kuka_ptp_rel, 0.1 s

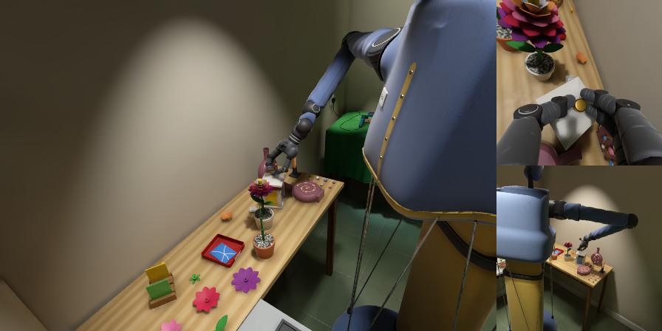R joints 58 93 -106 135 -5 -32 140, 507 -432 211, 61 19 -77, 62 -72 31, 11, tips 0 -17 176, 15 11 175, -15 20 178. Torso joints 908. Base. Camera 415 699 883, 16 -86 -48, -99 -12 -12

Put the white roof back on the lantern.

PTP_REL {A1 -0.45, A2 -0.44, A3 -0.24, A4 -0.44, A5 0.86, A6 -0.01, A7 -0.47}
GRIP(0.0)
